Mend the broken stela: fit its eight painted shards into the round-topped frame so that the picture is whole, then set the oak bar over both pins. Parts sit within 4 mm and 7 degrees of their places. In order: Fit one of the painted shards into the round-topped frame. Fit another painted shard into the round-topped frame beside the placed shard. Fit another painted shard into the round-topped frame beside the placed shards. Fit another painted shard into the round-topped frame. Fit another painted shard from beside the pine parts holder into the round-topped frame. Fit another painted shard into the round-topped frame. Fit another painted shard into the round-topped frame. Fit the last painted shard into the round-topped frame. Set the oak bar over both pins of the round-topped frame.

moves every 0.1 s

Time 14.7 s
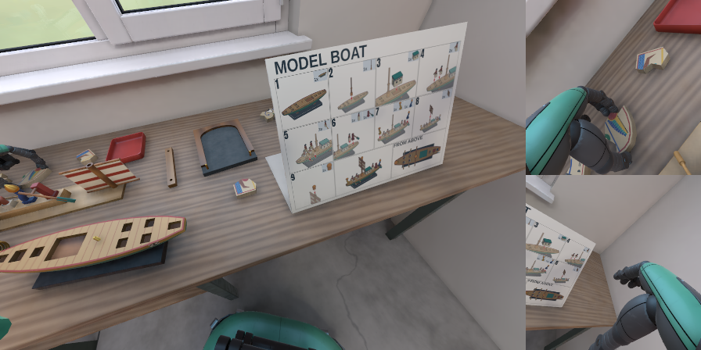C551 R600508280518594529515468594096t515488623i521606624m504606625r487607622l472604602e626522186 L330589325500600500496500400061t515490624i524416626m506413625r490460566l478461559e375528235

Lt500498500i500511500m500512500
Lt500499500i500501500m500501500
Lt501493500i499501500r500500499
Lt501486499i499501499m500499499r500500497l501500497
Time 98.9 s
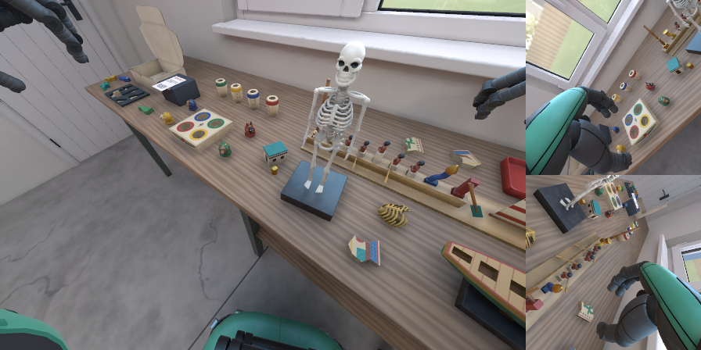C551 R601548310516592537411497546049t515515624i524578625m506579625r490541566l478539559e629541213 L433519309494594534429519433063t515492624i524414626m507414625r490460566l479461560e375535234

R498477453496502501500
R497477454497502501500e491437441
R496476454497502501500e483445445
R497477455497502501500
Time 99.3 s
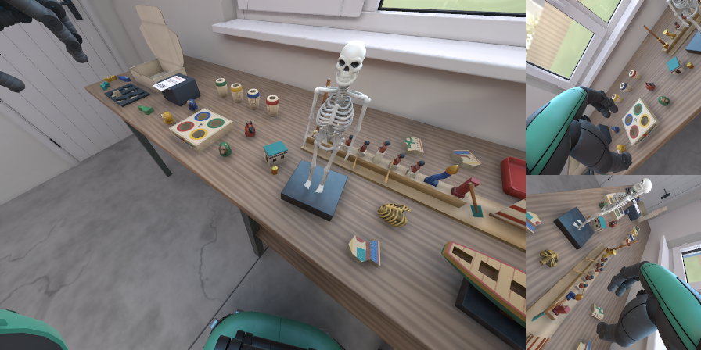C551 R600538290517593532413499549049t515515624i524578625m506579625r490541566l478539559e626518189 L433519309494594534429519433063t515492624i524414626m507414625r490460566l479461560e375535235

R499482463497502500500
R500488473
R501493486
hold
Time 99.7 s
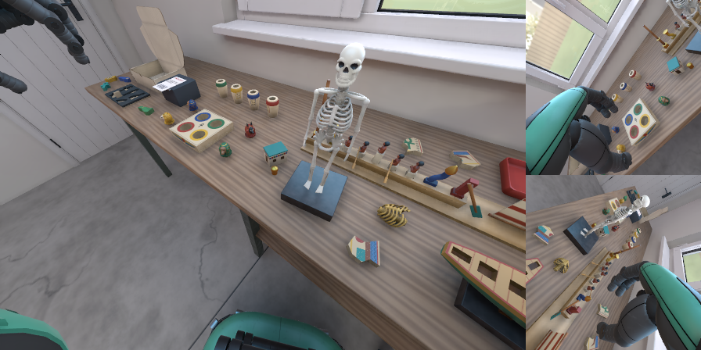C551 R599534280517594530414500550049t515515624i524578625m506579625r490541566l478539559e621512177 L433519309494594534429519433063t515492624i524414626m507414625r490460566l479461560e375535234

hold
R500499500
hold
B497497496
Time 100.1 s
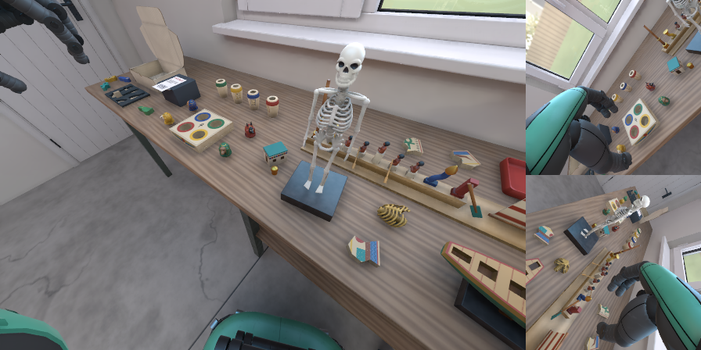C551 R599534280517594529413500550049t515515624i524578625m506579625r490541566l478539559e621512177 L433519309494594534429519433063t515492624i524414626m507414625r490460566l479461560e375535234

B493491490
B488484483
B483478477
B477473470
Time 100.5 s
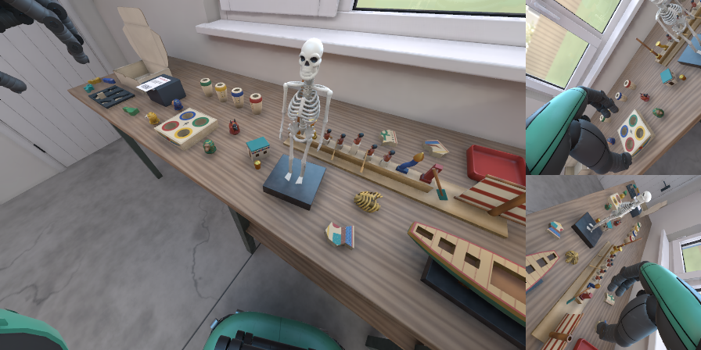C551 R599534280517594529413500550049t515515624i524578625m506579625r490541566l478539559e620512180 L433519309494594534429519433063t515492624i524414626m507414625r490460566l479461560e373535234

B473468465
B470464461
B468462457
B466460454
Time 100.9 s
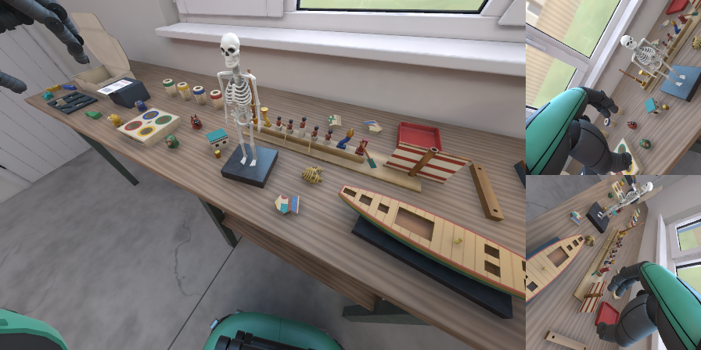C551 R599534280517594529413500550049t515515624i524578625m506579625r490541566l478539559e619512181 L433519309494594534429519433063t515492624i524414626m507414625r490460566l479461560e372535234

B465458453
B465458453
B466459454
B467461456
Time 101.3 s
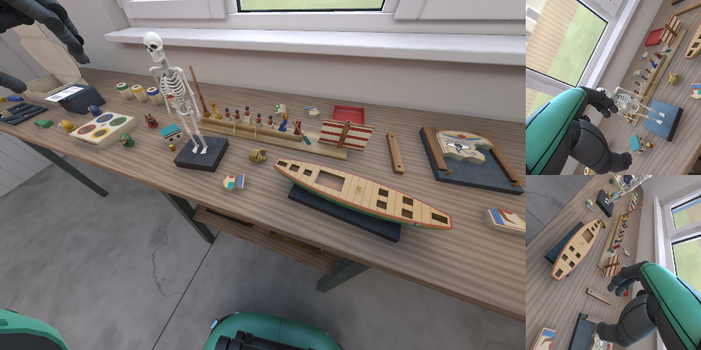C551 R599534280517594530413500550049t515515624i524578625m506579625r490541566l478539559e619512181 L433519309493594534429519433063t515492624i524414626m507414625r490460566l479461560e372535235

B469464459
B473468463
B477472469
B481476475
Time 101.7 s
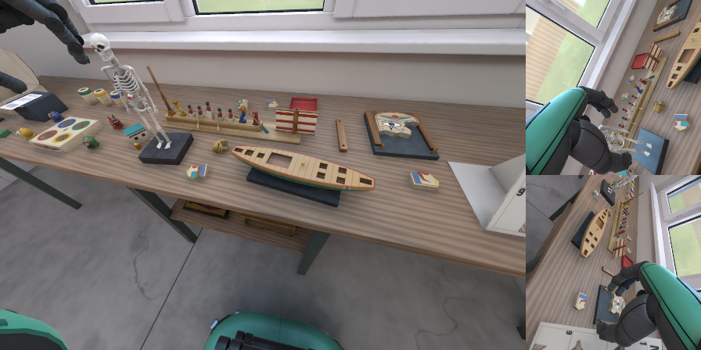C551 R599534280517594530413500550049t515515624i524578625m506579625r490541566l478539559e619512180 L433519309493594534429519433063t515492624i524414626m507414625r490460566l479461560e373535235

B486482481
B491489487
B496495494
B503495493
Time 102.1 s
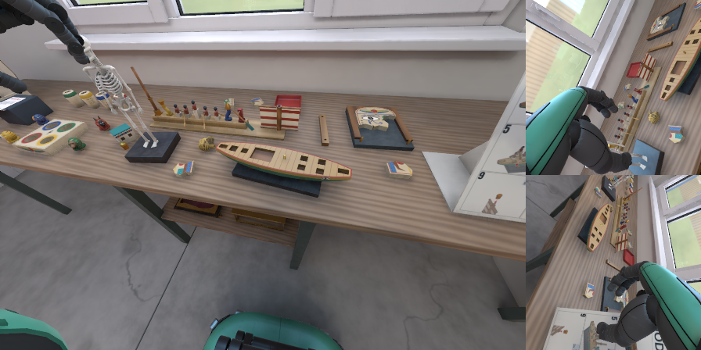C551 R599534280517594530413500550049t515515624i524578625m506579625r490541566l478539559e620513178 L433519309493594534429519433063t515492624i524414626m507414625r490460566l479461560e375535235

B512490484
B521481471
B528473461
B533468453
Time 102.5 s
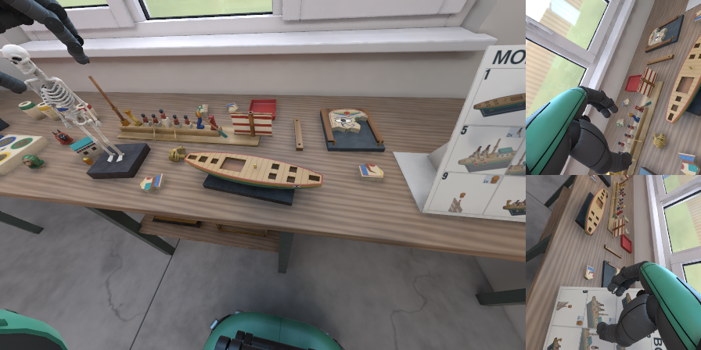C551 R599534280517594529413500550049t515515624i524578625m506579625r490541566l478539559e619512178 L433519309494594534429520433063t515492624i524414626m507414625r490460566l479461560e372535230

B536465448
B537464447
B535465449
B532469453
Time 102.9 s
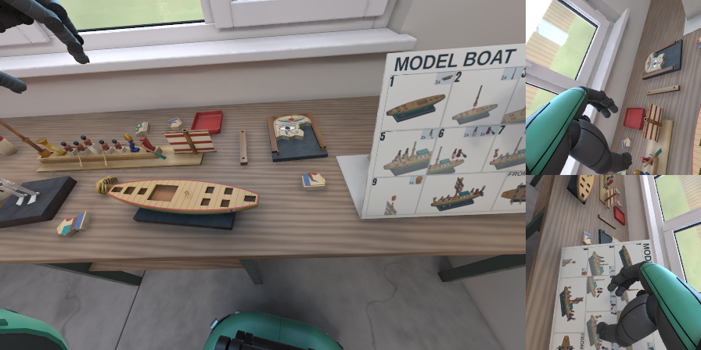C551 R599534280517594529413500550049t515515624i524578625m506579625r490541566l478539559e619512177 L433519309494594534429519433063t515492624i524414626m507414625r490460566l479461560e372535230

B526475461
B519482471
B511490484
hold
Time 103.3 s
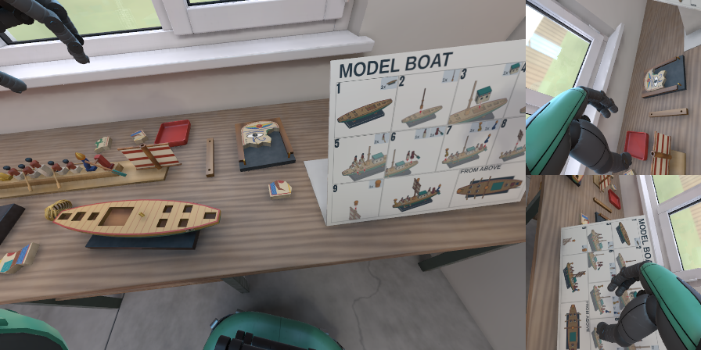C551 R599534280517594529413500550049t515515624i524578625m506579625r490541566l478539559e620512177 L433519309493594534428519433063t515492624i524414626m507414625r490460566l479461560e374535234

hold
hold
hold
hold
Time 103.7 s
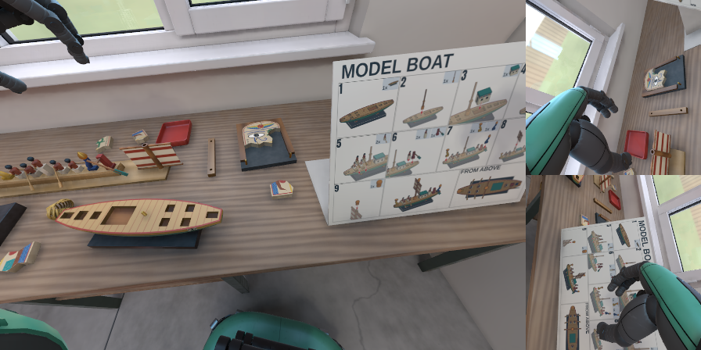C551 R599534280517594530413500550049t515515624i524578625m506579625r490541566l478539559e621512177 L433519309494594534429519433063t515492624i524414626m507414625r490460566l479461560e375535235

hold
hold
hold
L490506507500497500500t500505500i500495500m500495500
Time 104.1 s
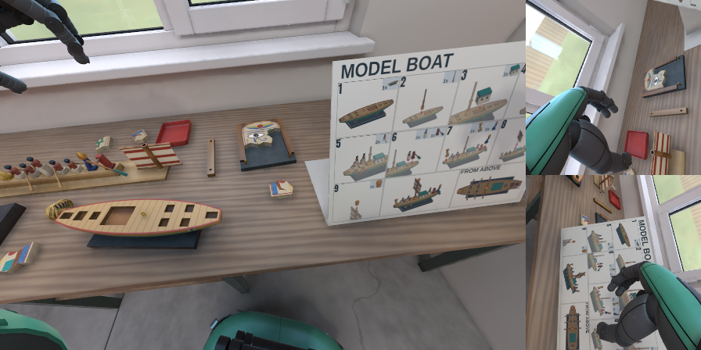C551 R599534280517594529413500550049t515515624i524578625m506579625r490541566l478539559e621512177 L433519310493594534429519433063t515492624i524414626m507414625r490460566l479461560e375535234

L480512516501492499500t500509500i500490500m500490500
L471518523502484496500t500509500
L465522527503476494500
L463524528504473494500
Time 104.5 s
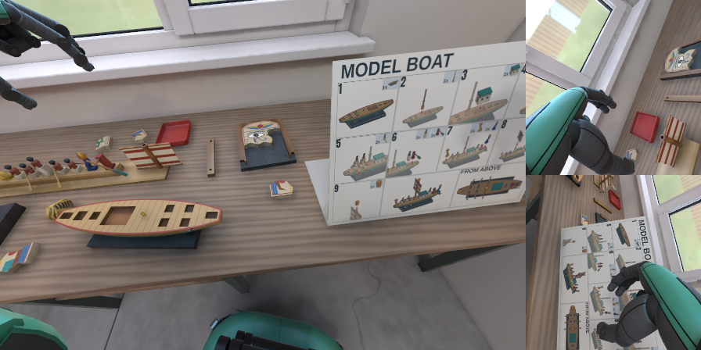C551 R599534280517594529413500550049t515515624i524578625m506579625r490541566l478539559e621512177 L419528320490594534451525417082t515501624i524405626m507405626r490460566l479461560e375538229

L463523529505473494500e501510487
L462523529506472493500
L462523529506472493500
L462524529506472493500
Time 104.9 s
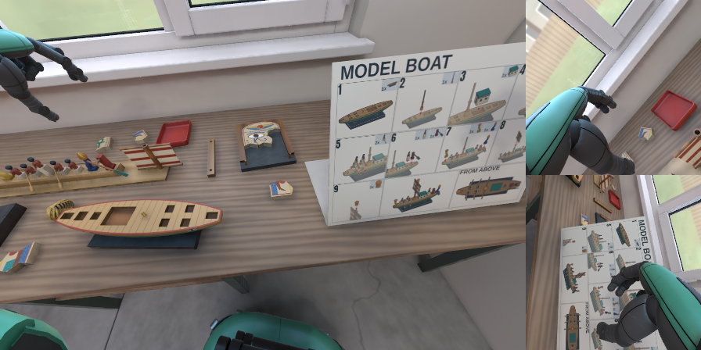C551 R599534280517594530413500550049t515515624i524578625m506579625r490541566l478539559e621513177 L405537331486592535485533407082t515502624i524405626m507405625r490460566l479461560e375541225

L463523530507473493500
L463523530508473493500e500497507
L463523529508474493500e501498513
L462523530506479495500
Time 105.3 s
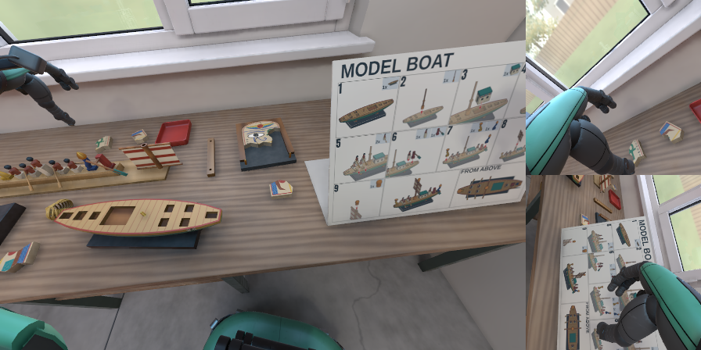C551 R599534280517594529413500550049t515515624i524578625m506579625r490541566l478539559e621512177 L388548343481591538526542413082t515502624i524405626m507405625r490460566l479461560e375540227

L462523530504486497500
L462524530498493496500
L462525531490497495500
L465529530484499492500
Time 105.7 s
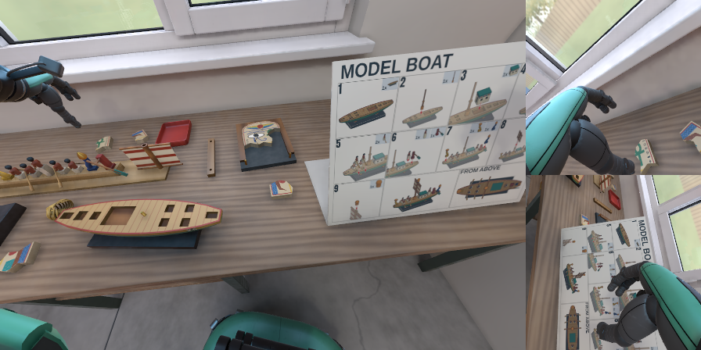C551 R599534280517594530413500550049t515515624i524578625m506579625r490541566l478539559e621512177 L370560357484595528540532414082t515502624i524405626m507405625r490460566l479461560e375535237

L470535527481500490500
L477542521481500489500
L485545515483500490500
L492539508489500493500
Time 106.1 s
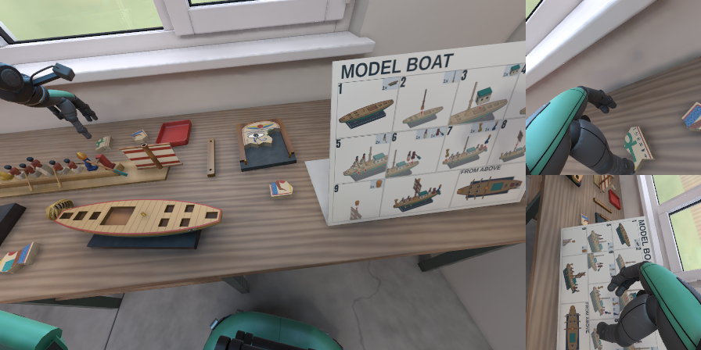C551 R599534280517594529413500550049t515515624i524578625m506579625r490541566l478539559e621512177 L361578364499600502543502410082t515502624i524405626m507405625r490460566l479461560e380530255

L497529504
L499515501
L500504500500500500500
hold
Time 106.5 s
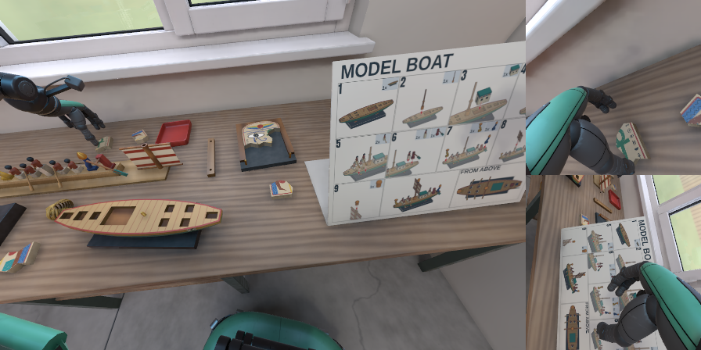C551 R599534280517594530413500550049t515515624i524578625m506579625r490541566l478539559e621512177 L361584364500600500543500410082t515502624i524405626m507405625r490460566l479461560e382531258

L501500500
L502500499
L506501494500501500500
L510503490500502500500
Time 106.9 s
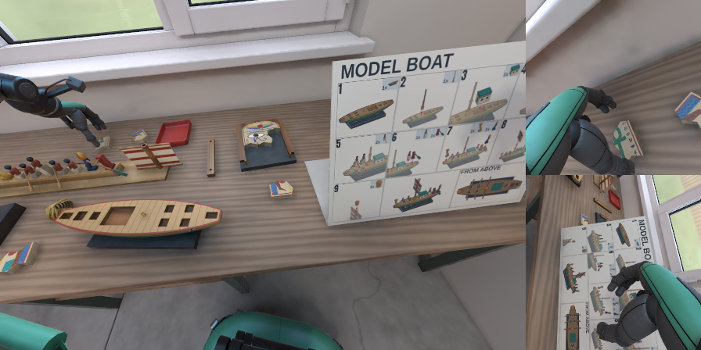C551 R599534280517594529413500550049t515515624i524578625m506579625r490541566l478539559e621512177 L362585363500600500543500410082t515502624i524405626m507405625r490460566l479461560e381531257

L507508492500502500500
L503512497
L500512500
L500509501
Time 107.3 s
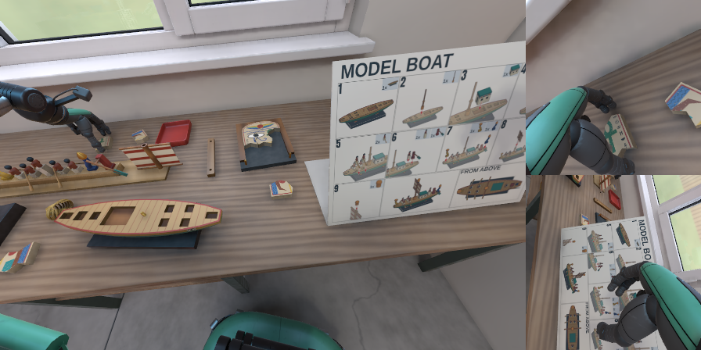C551 R599534280517594529413500550049t515515624i524578625m506579625r490541566l478539559e621512177 L364589362500600500541500409082t515502624i524405626m507405625r490460566l479461560e380532255

L500504500
hold
hold
Lt500494500i500504500m500505500
Lt500488500i500510500m500511500
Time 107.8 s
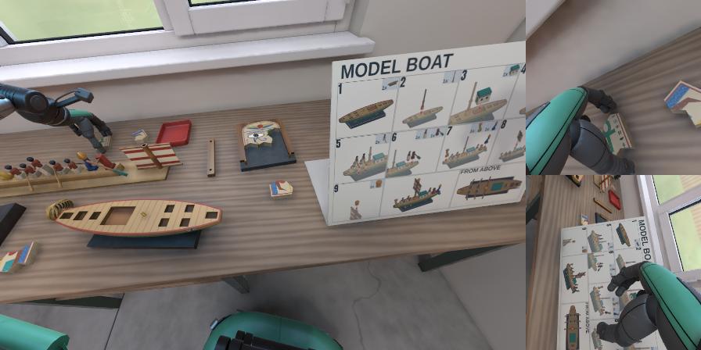C551 R599534280517594529413500550049t515515624i524578625m506579625r490541566l478539559e621512177 L364590362500600500541500409081t515501624i524405626m507405626r490460566l479461560e380532255

Lt500488500i500511500m500512500
Lt500488500i500510500m500512500
Lt500489500i500510500m500512500
Lt500490500i500511500m500512500
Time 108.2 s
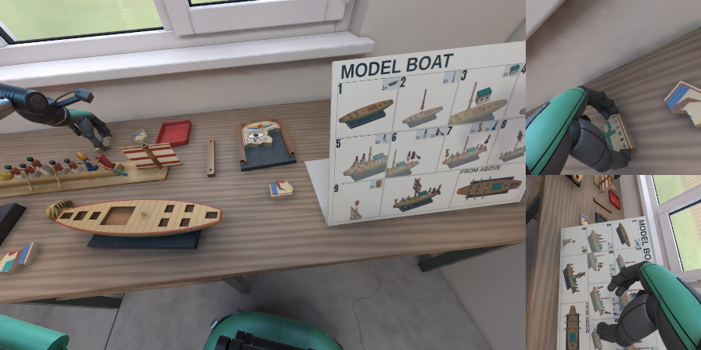C551 R599534280517594529413500550049t515515624i524578625m506579625r490541566l478539559e621512177 L364590362500600500541500409056t515488624i524417626m507418626r490460566l479461560e380532255

Lt500502500i500508500m500501500
Lt501496500i500499500m500501499l500500499
Lt501490499i499499499m500502498r500500497l500500498
Lt501486498i499500499m500504498l501500497
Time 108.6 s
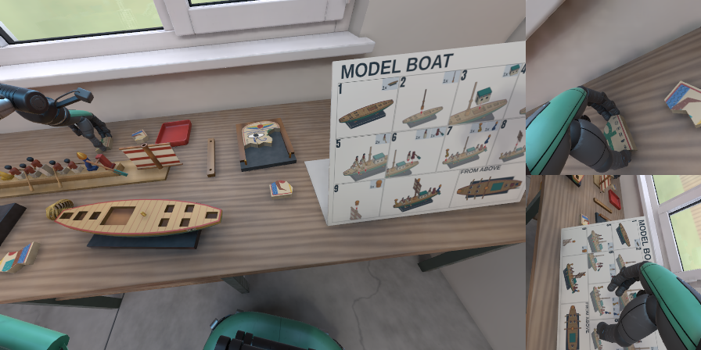C551 R599534280517594529413500550049t515515624i524578625m506579625r490541566l478539559e621512177 L364590362500600500541500409052t515488625i524420626m507420626r490460565l479461559e380532255

Lt501488499i499503499r500500497
Lt500489499i499507500m500508499r500500497l501499497
L500499500r500500497
Lr500500497l500500498
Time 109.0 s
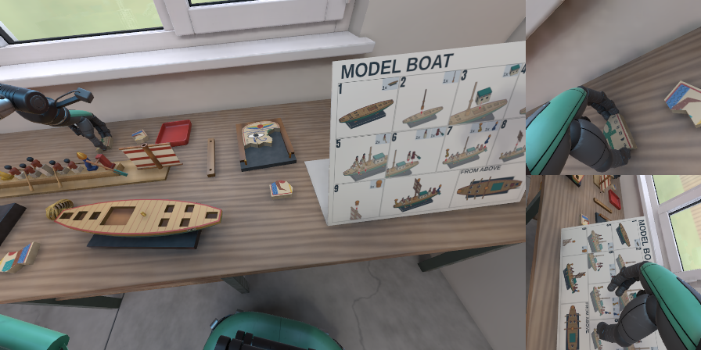C551 R599534280517594529413500550049t515515624i524578625m506579625r490541566l478539559e621512177 L364590362500600500541500409051t515486624i524420626m506421625r491460561l479460555e380532255

Li500506499r500500497l500500498
hold
Lt500488498r500499497l500499498
L500496500
L500491500
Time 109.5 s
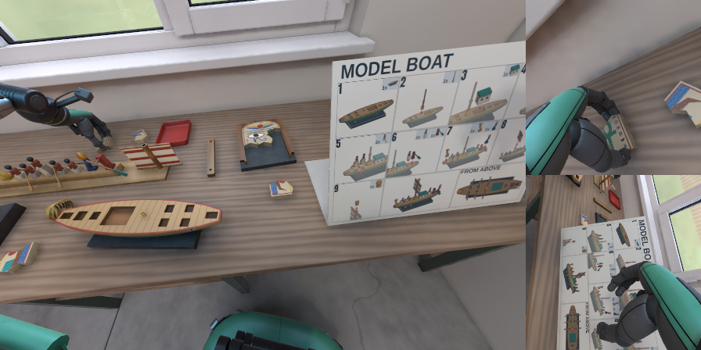C551 R599534280517594529413500550049t515515624i524578625m506579625r490541566l478539559e621512177 L364590362500600500541500409051t515486624i524421625m507421625r491459558l479460553e380532255

L503480500502500501500r499499499l500499499
L508466500505501502500
L520461502510502504500
L536468504517502508500t500488499r500499499l500499499
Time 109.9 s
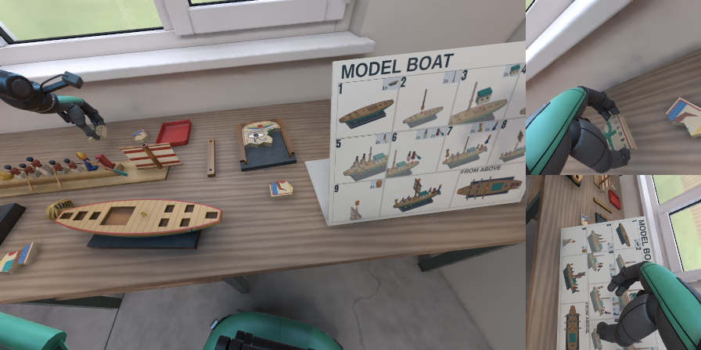C551 R599534280517594529413500550049t515515624i524578625m506579625r490541566l478539559e621512177 L368578363497600508540508409051t515486624i524421625m507421625r490459557l478459552e379532251

L549480506522503510500
L555491507523503509500
L557497508519503506500
L557499509513504503500
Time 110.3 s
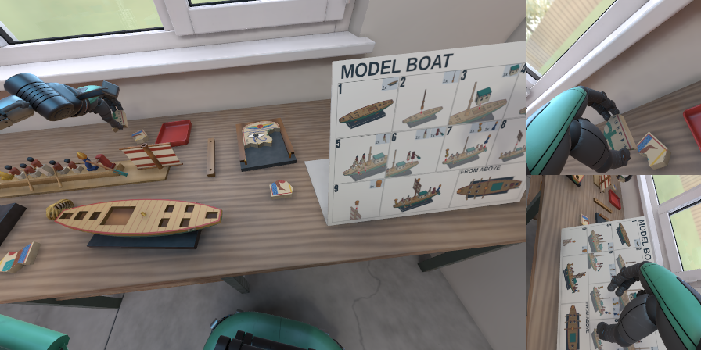C551 R599534280517594529413500550049t515515624i524578625m506579625r490541566l478539559e621512177 L390572367485591538533541415051t515487624i524421625m507421625r490458556l478458551e377533247

L556500509507504500500
L555500507503504498500e508493524
L555500505501504497500e510491525
L555498504501504496500e511491524
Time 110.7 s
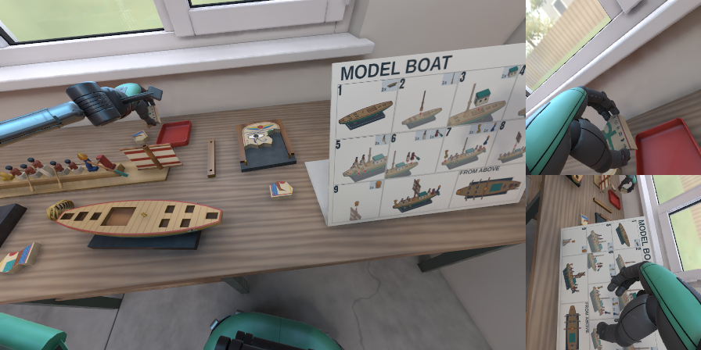C551 R599534280517594529413500550049t515515624i524578625m506579625r490541566l478539559e621513177 L411572370488589545529546416051t515487624i524421625m507421625r490458556l478458551e381531256

L555501502500504496500
L555499501500504496500
L556499498499505496500
L556499496499505497500e519493526
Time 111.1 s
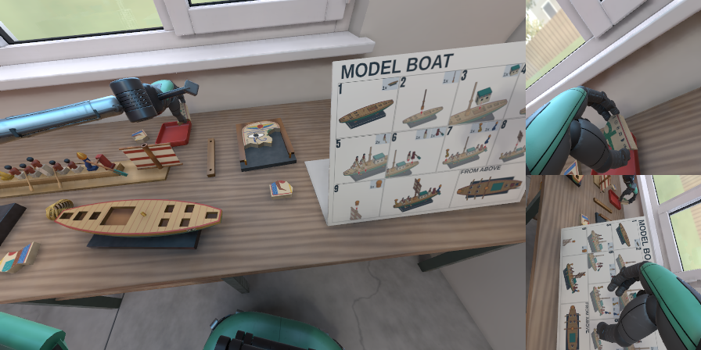C551 R599534280517594529413500550049t515515624i524578625m506579625r490541566l478539559e621512177 L439572371497589545526545414051t515487624i524421625m507421625r490458556l478458551e387529267

L555499495500504497500e520492525
L555500493500504496500e522494525
L555500491499504496500e521497523
L554500490499504496500e524497523
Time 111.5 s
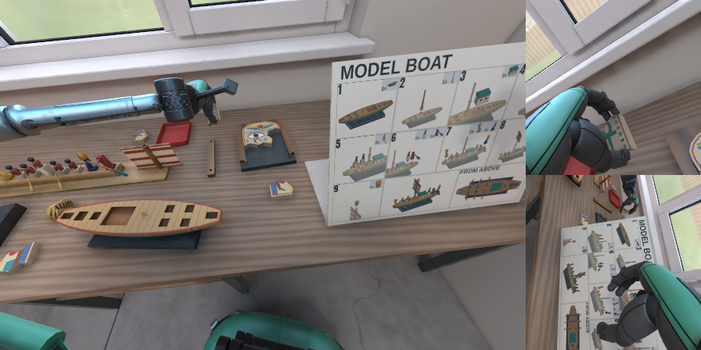C551 R599534280517594529413500550049t515515624i524578625m506579625r490541566l478539559e621512177 L463572368505589545523543413051t515487624i524421625m507421625r490458556l478458551e396526278

L554499489497504497500e527495523
L554498487492504500500e532492524
L554499487486504503500e541489526
L554500488479503505500e550486526
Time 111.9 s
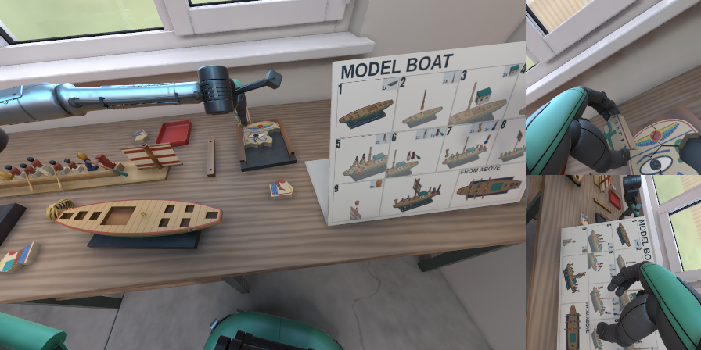C551 R599534280517594529413500550049t515515624i524578625m506579625r490541566l478539559e621513177 L484572364508593537519535408051t515487624i524421625m507421625r490458556l478458551e410523288

L553503488476503506500e553489523
L551508488478503506500e554495519
L540515489483503504500e543502513
L524518493491502501500
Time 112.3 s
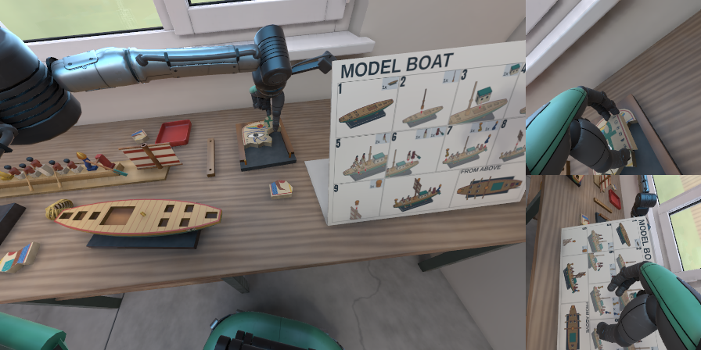C551 R599534280517594529413500550049t515515624i524578625m506579625r490541566l478539559e620512177 L507576357500600503513503401051t515487624i524421625m507421625r490458556l478458551e432521296

L510515497
hold
hold
hold
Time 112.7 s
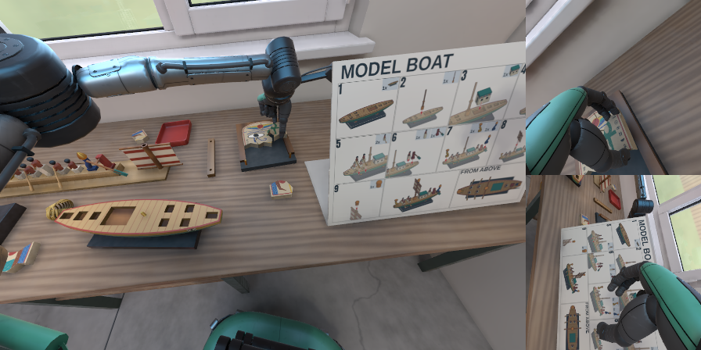C551 R599534280517594529413500550049t515515624i524578625m506579625r490541566l478539559e621512177 L510580356500600500512500401051t515487624i524421625m507421625r490458556l478458551e434523297

hold
L500500500500499501500
L500502501
L500503500500498502500
